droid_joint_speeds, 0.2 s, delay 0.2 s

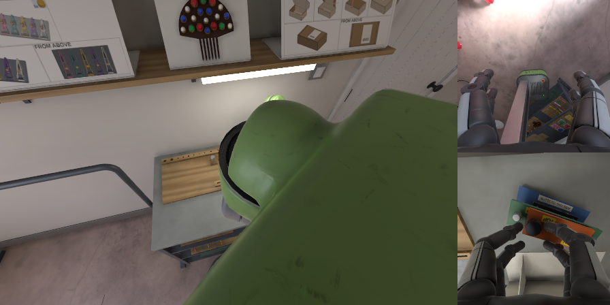R joints 76 26 38 31 141 116 -159, 208 -729 953, 0 0 -100, -73 -68 0, 33, tips 18 -25 147, 18 24 147, -18 24 146, -18 -24 147. L joints 95 -28 89 55 66 -155 146, 47 569 1059, 0 0 -100, 100 -9 0, 126, tips 18 74 147, 18 -74 147, -18 -74 147, -18 74 147. Torso joints 826. Base. Head -60 52. Camera 68 -67 1666, 31 -54 -78, -87 -50 0

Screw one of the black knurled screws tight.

[0.00, 0.04, -0.04, -0.02, 0.01, -0.02, 0.01, 0.95, 0.000, -0.013, -0.009, 0.000, 0.008, -0.009, 0.000, 0.013, -0.011, 0.000, -0.014, -0.009, 0.00, -0.01, 0.01, 0.01, 0.00, 0.00, 0.00, 0.00, 0.000, 0.000, 0.000, 0.000, 0.000, 0.000, 0.000, 0.000, 0.000, 0.000, 0.000, 0.000, 0.000, 0.000, 0.000, 0.00, 0.00, 0.00]
